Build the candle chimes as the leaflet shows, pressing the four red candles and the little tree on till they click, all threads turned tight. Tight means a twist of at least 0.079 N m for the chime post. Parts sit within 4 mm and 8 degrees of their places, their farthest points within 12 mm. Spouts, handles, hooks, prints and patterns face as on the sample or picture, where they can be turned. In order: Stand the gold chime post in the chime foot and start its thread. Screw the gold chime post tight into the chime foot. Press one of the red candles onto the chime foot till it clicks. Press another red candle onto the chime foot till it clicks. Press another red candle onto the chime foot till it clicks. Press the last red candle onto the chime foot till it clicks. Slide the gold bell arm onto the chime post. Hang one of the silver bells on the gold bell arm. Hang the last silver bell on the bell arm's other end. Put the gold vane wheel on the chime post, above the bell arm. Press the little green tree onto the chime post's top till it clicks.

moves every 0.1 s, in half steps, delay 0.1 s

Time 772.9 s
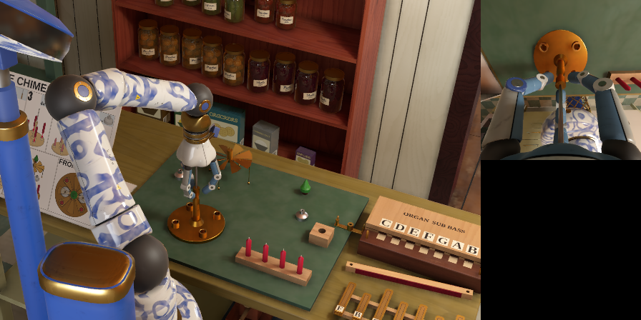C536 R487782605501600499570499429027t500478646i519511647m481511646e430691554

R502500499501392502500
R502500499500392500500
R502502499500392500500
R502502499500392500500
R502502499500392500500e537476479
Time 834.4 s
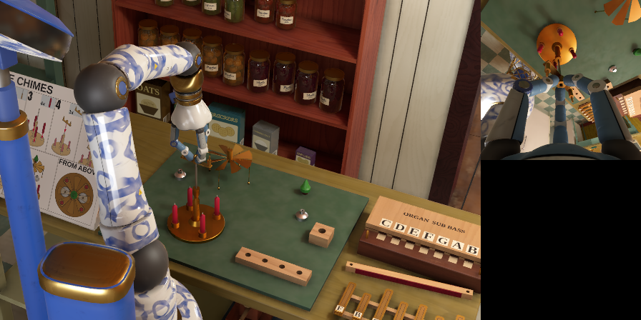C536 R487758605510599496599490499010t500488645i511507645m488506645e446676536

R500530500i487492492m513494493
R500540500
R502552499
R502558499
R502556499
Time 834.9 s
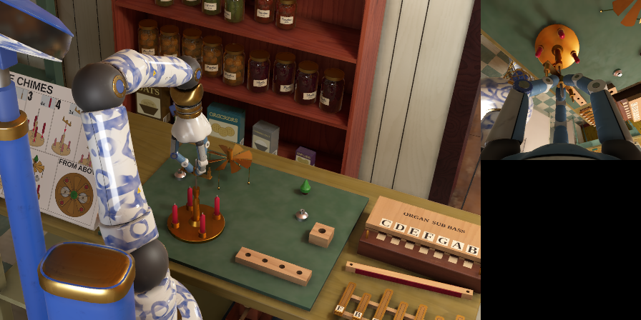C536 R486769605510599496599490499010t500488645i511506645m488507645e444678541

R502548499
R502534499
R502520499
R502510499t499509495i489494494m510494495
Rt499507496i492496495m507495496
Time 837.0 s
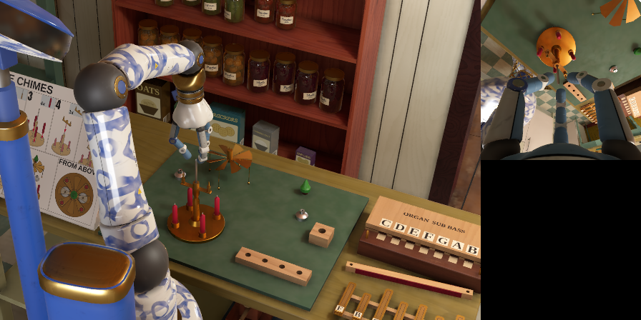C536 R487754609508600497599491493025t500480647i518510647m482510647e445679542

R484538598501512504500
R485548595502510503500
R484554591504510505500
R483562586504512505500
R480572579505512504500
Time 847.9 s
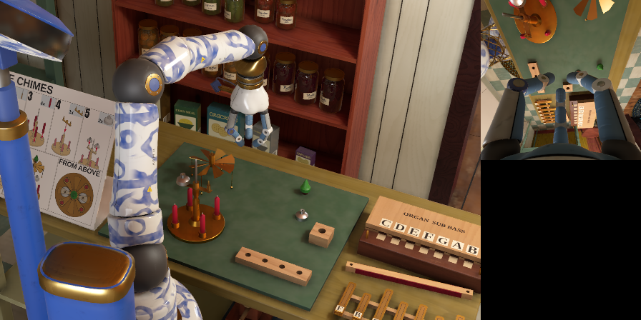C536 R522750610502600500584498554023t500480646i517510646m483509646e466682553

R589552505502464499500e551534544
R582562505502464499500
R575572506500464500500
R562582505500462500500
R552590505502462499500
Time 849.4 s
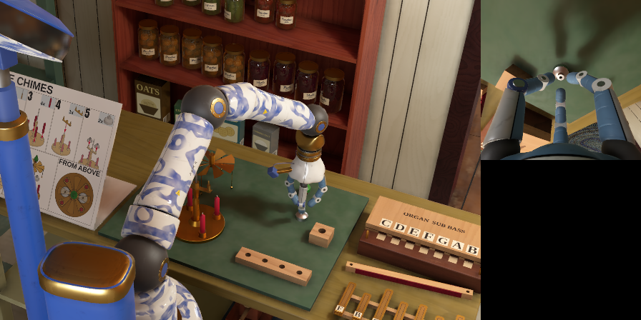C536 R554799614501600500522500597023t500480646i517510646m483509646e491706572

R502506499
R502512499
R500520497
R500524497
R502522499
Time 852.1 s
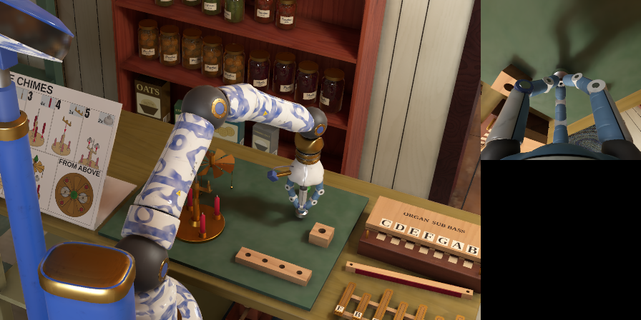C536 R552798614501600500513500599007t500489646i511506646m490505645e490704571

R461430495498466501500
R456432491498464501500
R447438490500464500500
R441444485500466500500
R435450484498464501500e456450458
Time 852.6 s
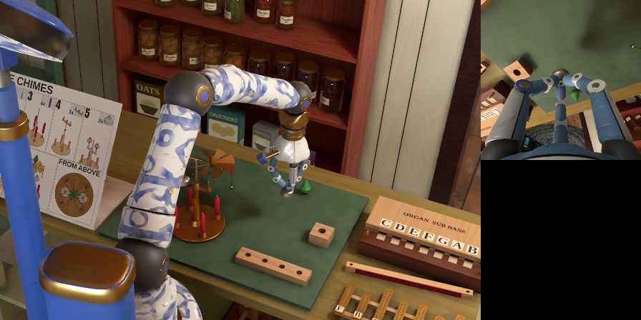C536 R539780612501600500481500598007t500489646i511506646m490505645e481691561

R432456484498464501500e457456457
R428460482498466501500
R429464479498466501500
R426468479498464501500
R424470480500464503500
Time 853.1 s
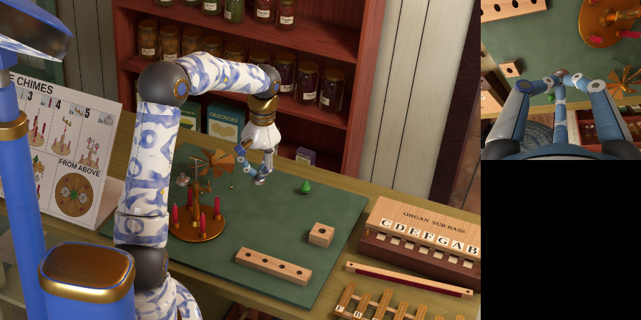C536 R520769607501600500450501587007t500489646i511506646m490505645e471680548

R423472478500464503500
R426474479498466501500
R424478480500466500500
R427484480500468500500
R445496484498474501500
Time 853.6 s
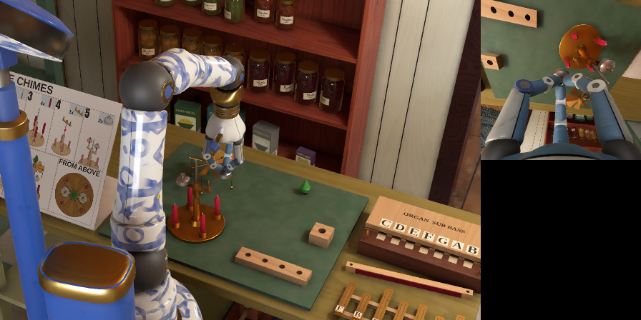C536 R500762602501600500425500567007t500489646i511506646m490505645e466673533

R466508491498482501500
R485510497i488492492m511495494
hold
R502502499
hold
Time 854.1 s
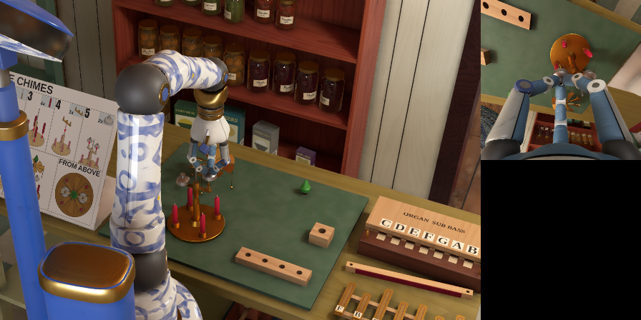C536 R495763601500600500420500561007t500489646i511506645m490505645e465672531

hold
R500506500
R498510501500498500500
R498512501
R498510501
R499510498
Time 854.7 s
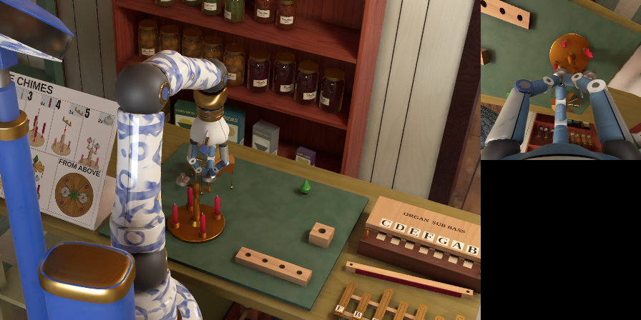C536 R494765601500600500420500560007t500489646i511506645m490505645e465673532

R499512498
R500512500499500498500
R502512499
R502512499
R503514498
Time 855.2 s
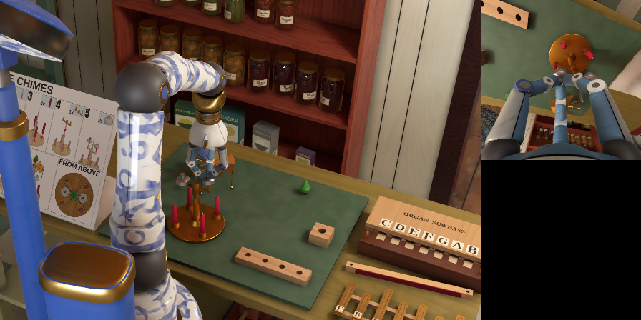C536 R494767601501600499420501560007t500489646i511506645m490505645e465673533

R502514499
R502512499
R502512499
R502512499
R502512499
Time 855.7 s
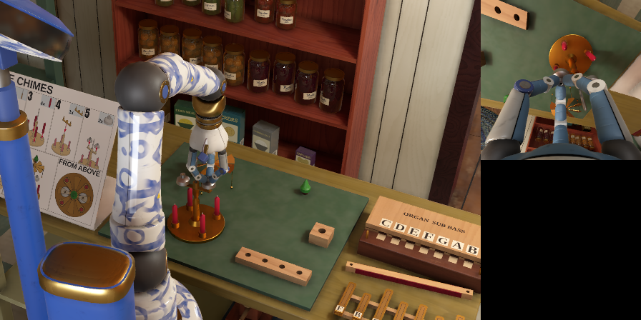C536 R494771601501600499420501560007t500489646i511506645m490505645e465674535

R502512499
R502512499
R502510499
R500508497
hold
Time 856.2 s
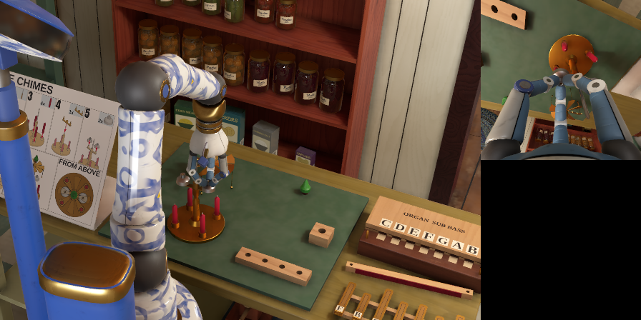C536 R494773601501600499420501560007t500489646i511506645m490505645e465674536

hold
hold
R502500499t500505498i494497497m505498498
Rt500501500i499500500m501500500
Rt500499500i501500500m499500500
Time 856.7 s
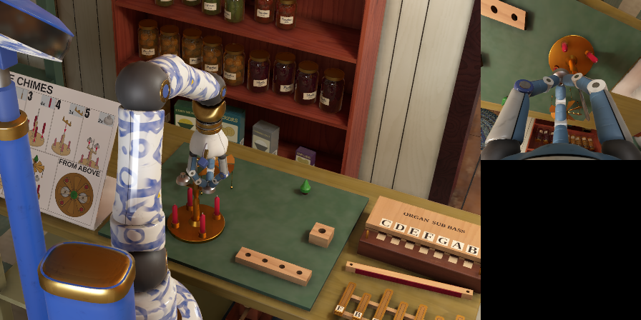C536 R494773601501600499420501560009t500488646i511506646m489506646e465674536

Rt500498500i501500500m499501500
R500500500t500498499i502501499m498501499
R500498500t500497499i502501499m498501499
R502486499t500494500i505503500m495503500
R504472499m495503501
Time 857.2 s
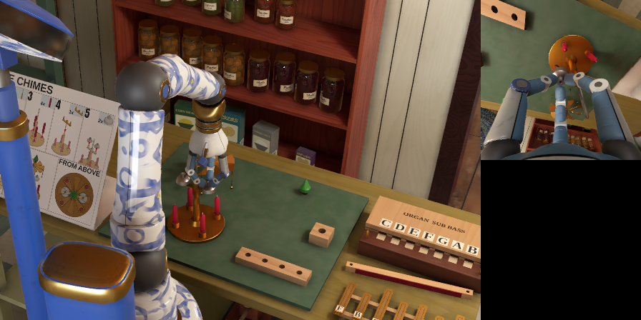C536 R494771601501600499420502560016t500483645i514508645m486507645e465674535

R509448498t500496501i504503501m496503501
R515430503m497502501
R522440529i501501501
R525464559t500499500
R516498583500498500500
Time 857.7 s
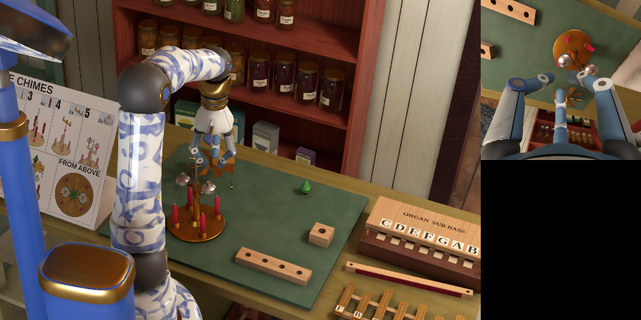C536 R498757607501600499420501560026t500479646i518510647m482510647e466674536

R503526593501496502500e496536586
R493542593501496502500
R491550593503494500500
R489554591503494500500
R488556587503494500500
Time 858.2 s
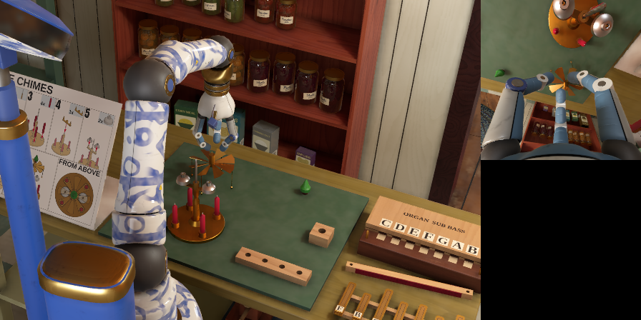C536 R497766632500600499417501556026t500479646i518510647m482510647e466686560

R489556581
R492556572503496500500
R496548551
R499536528
R499520511
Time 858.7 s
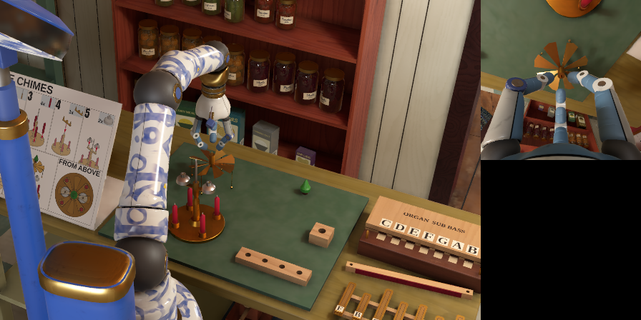C536 R495778648500600499416501554026t500479646i518510647m482510647e468700573

R500508503
R502502499500498500500
hold
hold
R500510497
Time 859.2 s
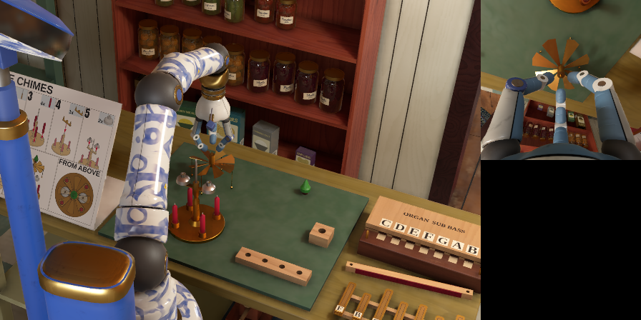C536 R495779648500600499415501553026t500479646i518510647m482510647e468701574

R502520499
R500532500
R500540500
R500536497
R502526499
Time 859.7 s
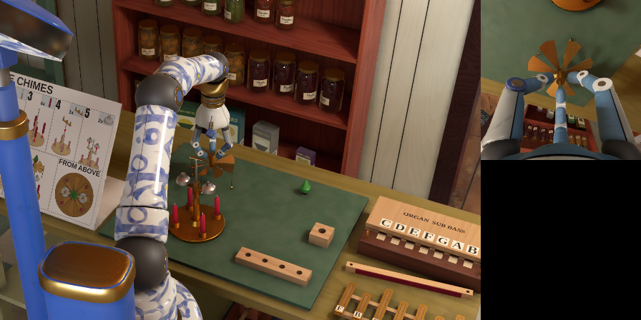C536 R495787648500600499415501553026t500479646i518510647m482510647e468703575

hold
hold
R500502497
hold
Rt500502500i497499500m503499500
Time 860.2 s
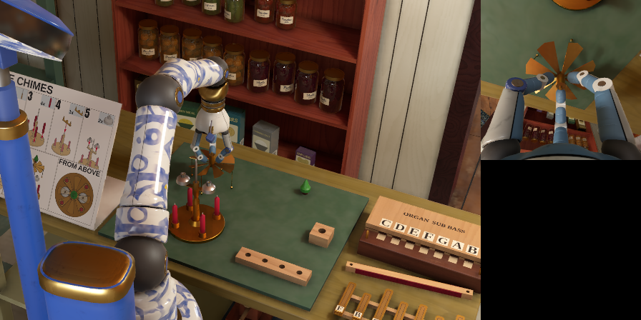C536 R495788648501600499415501553026t500479646i518510647m482510647e468703576

Rt500504500i495498500m504498500
Rt500504500m505497500
Rt500504500i495497500m505497500
Rt500504500i496497500
Rt500504501m503498500
Rt500503499i494497497m506497497
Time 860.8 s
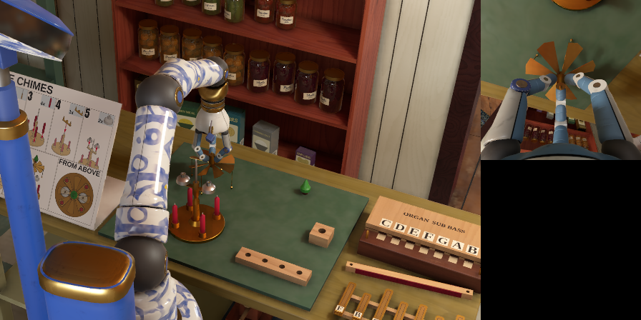C536 R495788648501600499415501553014t500485647i512507647m487507647e468703576

Rt500509495i487493492m513492492
Rt500512492i483490488m517490488
Ri484491489m516491489
Rt500513493i483490489m518490489
Ri483490489m518490489
hold
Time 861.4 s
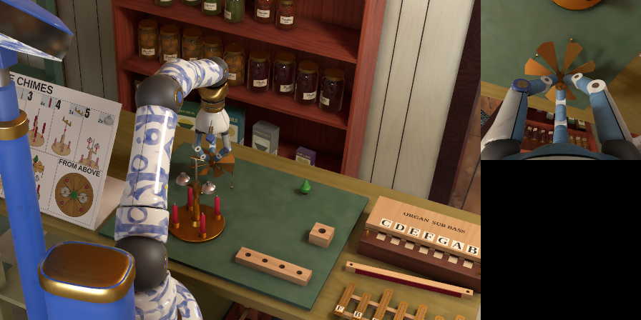C536 R495788648500600499415501553010t500486645i511506646m489506646e468703576

R502498499502502499500
R502486499502506499500
R500470497500510500500
R497446487500518500500
R496428475500526500500
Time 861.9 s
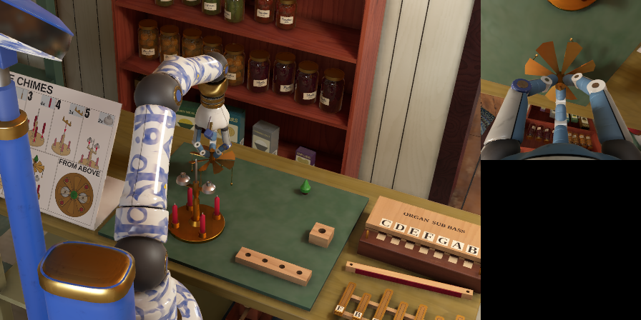C536 R495782648501600500420501560010t500486645i511506646m489506646e467700573

R496414462501532502500e483454458
R493412455500534503500
R490412447498536501500
R491416442498536501500
R489426433498534501500
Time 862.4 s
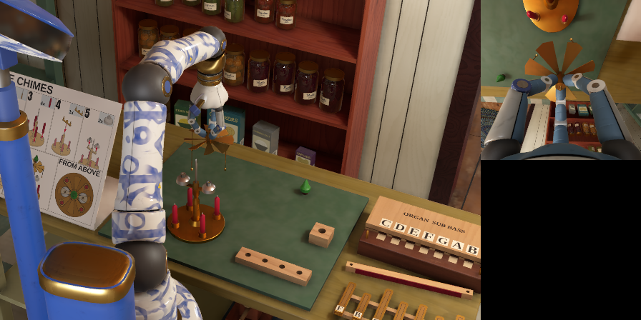C536 R493759636500600500442500582010t500486645i511506646m489506646e463687560

R489436423498534501500
R484448414500536500500
R485462408497536500500
R485476408497532500500
R486492415498528501500
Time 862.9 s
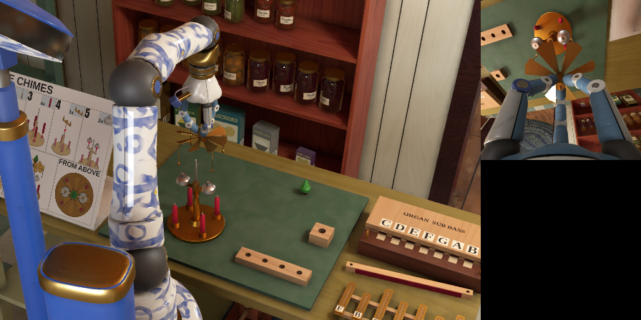C536 R488746614500600501471499596010t500486645i511506646m489506646e461674537

R490508437498520501500
R496518465498510501500
R499516488
R499508496t500514492
hold
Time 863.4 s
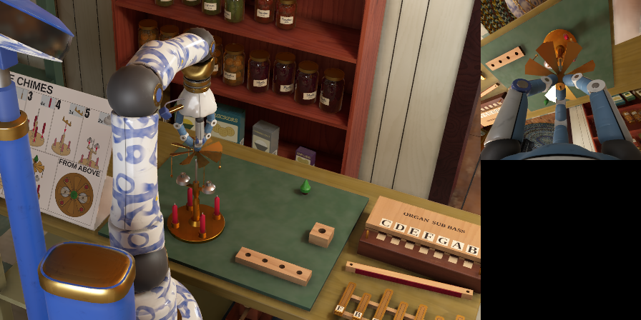C536 R487748605500600500480500598010t500486645i511506646m489506646e462672528

hold
hold
R502506499499502498500
R501510502
R501512502
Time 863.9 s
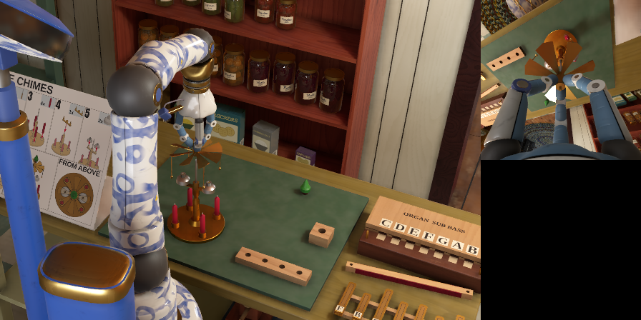C536 R487749605500600500480501598010t500486645i511506646m489506646e462672529

R502512499
R502512499
R502512499
R502512499
R502510499
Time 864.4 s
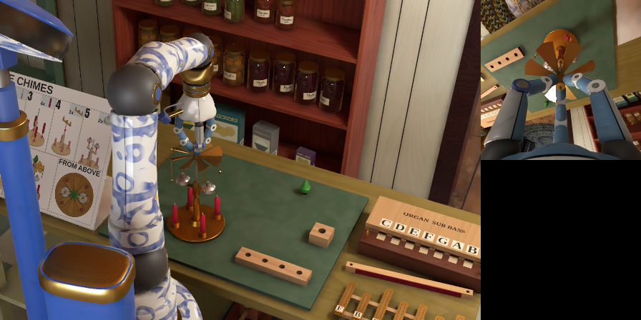C536 R487752605500600499480501598010t500486645i511506646m489506646e462672530

R502510499
R502512499
R502512499
R502512499m517489488
R502512499
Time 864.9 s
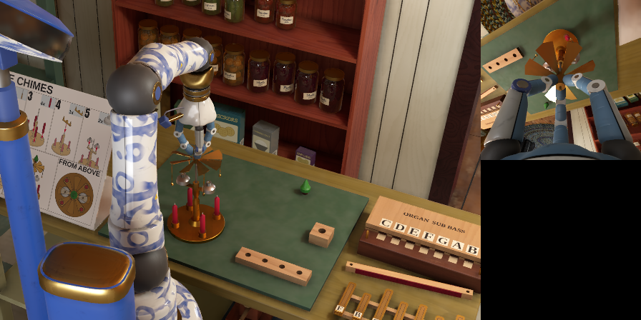C536 R487755605500600500480501598010t500486645i511506646m489506646e462672531

R502512499
R502512499
R502512499
hold
hold
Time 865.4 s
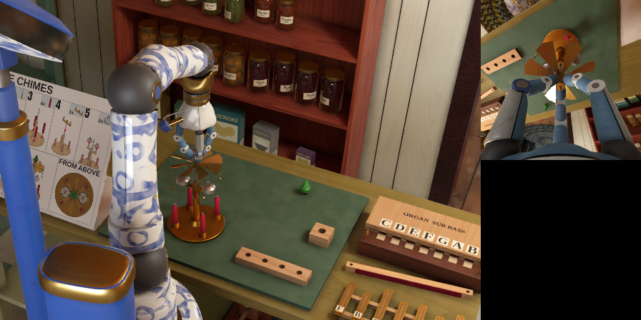C536 R487757605500600499480501598010t500486645i511506646m489506646e462673531

hold
Rt500507496i491495495m509494495
R502500499t500499500i499500500m501500500
Ri501501500m499501500
Rt500499500i501501500m499501500
Rt500499499i501501499m499501499
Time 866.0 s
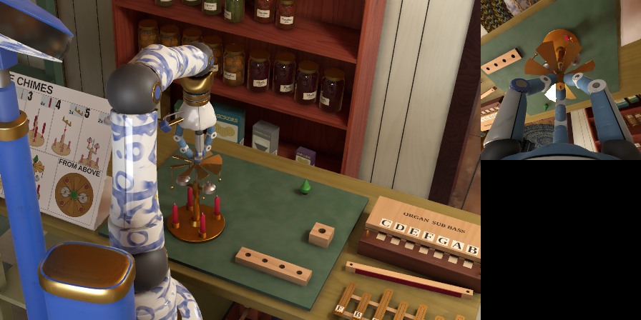C536 R487757605500600500480501598014t500484646i512507646m487507646e462673531

R500498500t500498500i502501500m498501500
R499484498t500491500i509505500m491505500
R506470501t500490501i510506501m490506501
R530470520t500493501
R559480541t500497501
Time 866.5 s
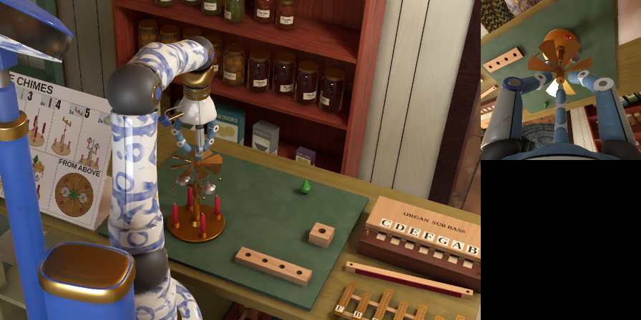C536 R489751607500600500480500598035t500474646i522512647m478512647e462673532

R582500551501502502500
R594520547e514530575
R597532541504500502500e523534573
R596538540
R598542539504500502500
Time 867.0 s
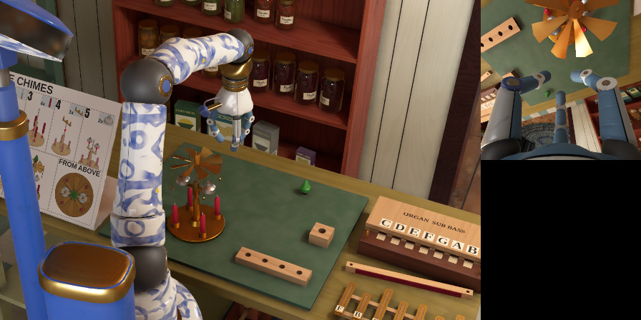C536 R512756619499600500481499598037t500473647i523513647m477513647e467682552

R596546537504500502500
R594548537506500501500
R594552537506500501500
R591556536
R588560536504500502500
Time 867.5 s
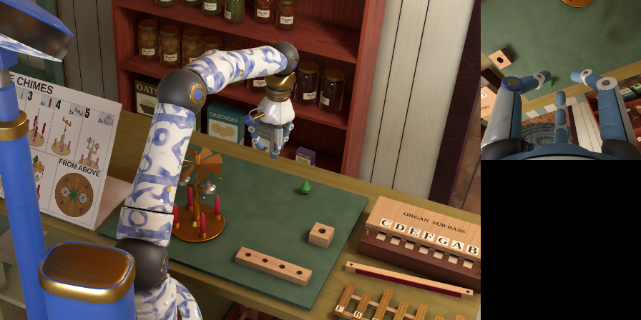C536 R537768629497600503481497598038t500473647i523513647m477513647e484697568

R585566536506500501500
R581572534506500501500
R566578530
R552582525504502502500
R532568518
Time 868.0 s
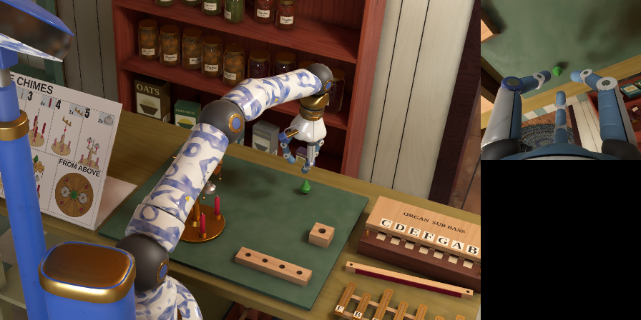C536 R556787637495600504481495598038t500473647i523513647m477513647e503721575

R519548511
R506524505
hold
hold
hold
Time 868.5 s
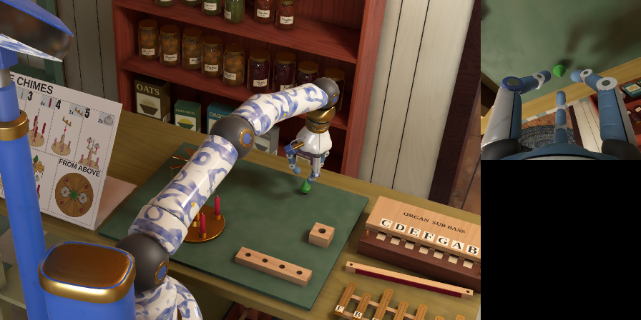C536 R558793639495600505481494598038t500473647i523513647m477513647e506726576

hold
R502510499i499499500m501499500
R499518498t500504499i494497498m506497498
R499528498t500502500i499499500m501499500
R499536498
R502542499502498499500
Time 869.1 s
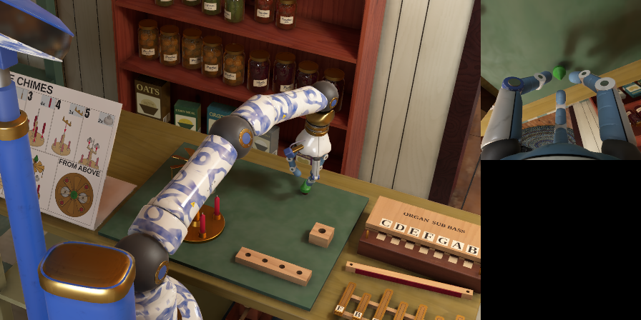C536 R558797639495600506481494598032t500476646i520512646m480512646e505728577

R502542499
R500532500
R502522499
hold
R502504499
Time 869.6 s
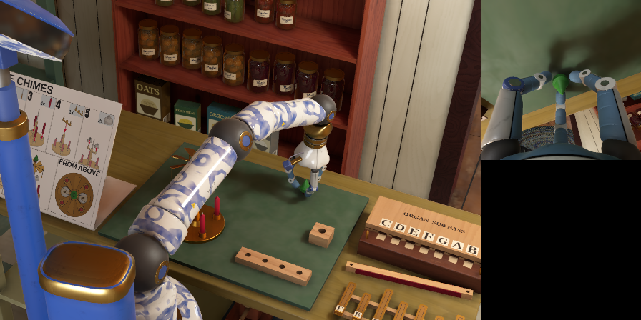C536 R558805639495600506480493598034t500475647i522512647m478512647e505729577

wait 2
Rt500503500i497499500m503499500
Rt500505500i495498500m505498500
Rt500505500
Rt500501499i499499499m502499499
Rt500507497i491494496m509495496
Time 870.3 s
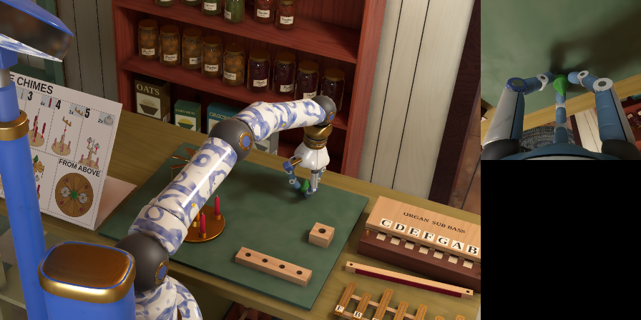C536 R558805639495600506480493598026t500480647i518511647m482511647e505729577

Rt500514494i483490491m517490491
Rt500518491i477487486m522487486
Rt500518491
hold
Rt500518491i478487486m522487486
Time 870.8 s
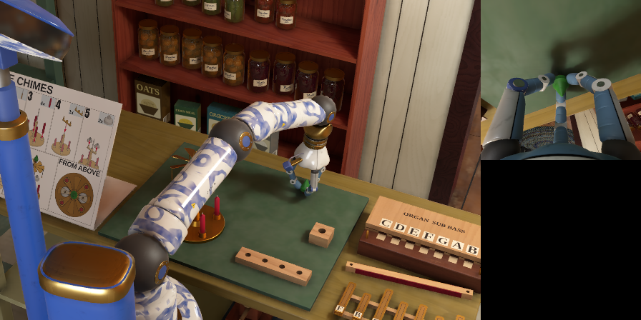C536 R558805639495600506480493598021t500481646i516510646m484509645e505729577

hold
R499500498t500519490i477486485m523486485
R499486498
R496468498
R487444493
R476424488e468440492
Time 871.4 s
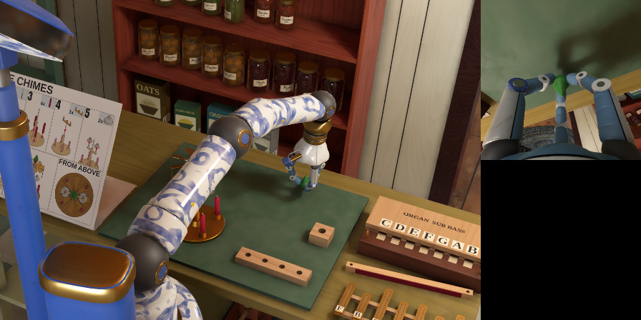C536 R556798638495600506480493598021t500481646i516510645m485509645e503724577

R464414482e456426488
R453414478
R443418471
R434424467
R429432464
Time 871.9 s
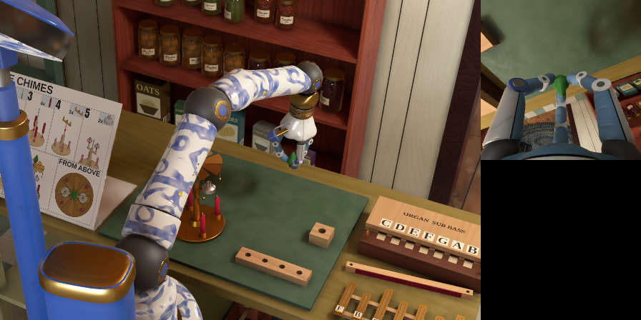C536 R543776632496600507480492598021t500481646i516510645m485509645e489703571

R425436462
R424442460
R421446460
R418450459
R417452458
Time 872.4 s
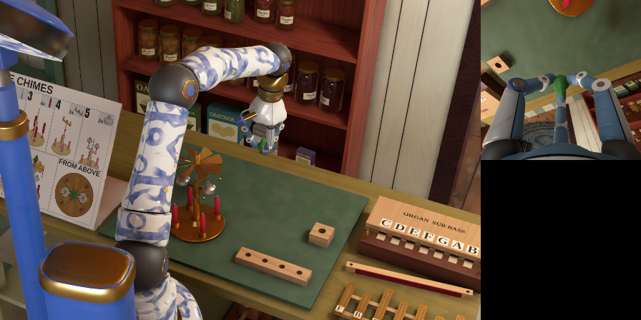C536 R522760622495600507481492598021t500481646i516510645m485509645e474685556

R418454455
R418456455
R416456456
R416458456
R417462458
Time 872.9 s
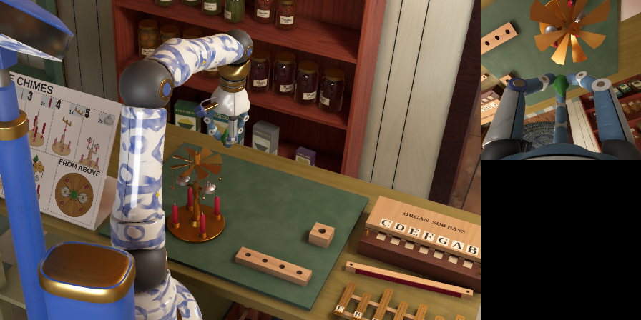C536 R500748611495600507481492598021t500481646i516510645m485509645e465674535

R424468460
R444484470
R467500483
R485506494
R496504498
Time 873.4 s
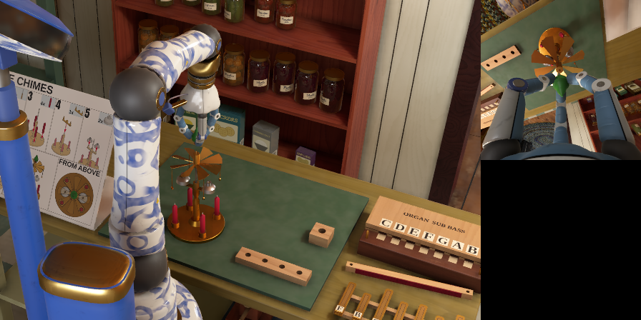C536 R487744605495600507481492598021t500481646i516510645m485509645e464671524

hold
hold
hold
R502506499
R502510499497500500500
R502512499
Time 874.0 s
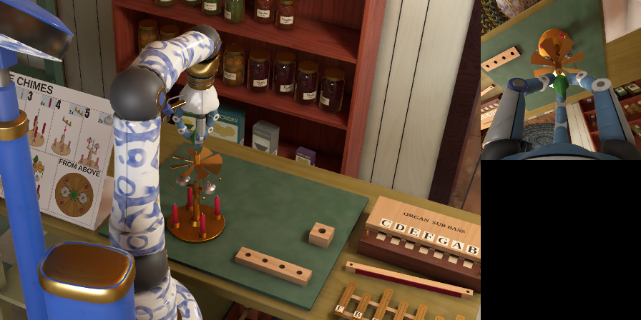C536 R487745605495600506481493598021t500481646i516510645m485509645e464671525

R500514500497500500500
R502514499497500500500
R502514499497500500500t500520489i477485484m522485485
R502512499
R502512499
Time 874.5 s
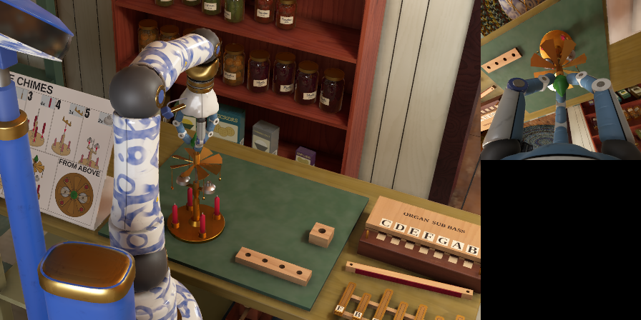C536 R487748605495600503481496598021t500482646i516509645m484509645e464671527

R502512499
R500512500
R500512500
R502514499
R502514499
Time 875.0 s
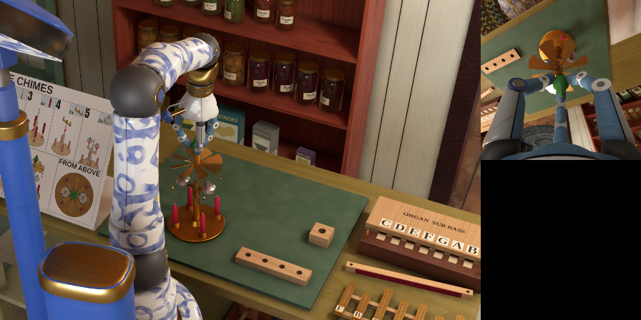C536 R487751605495600503481496598021t500482646i516509645m484509645e463671528

R502512499
R502516499
R502520499
hold
Rt500519490i477486485m524486485
hold
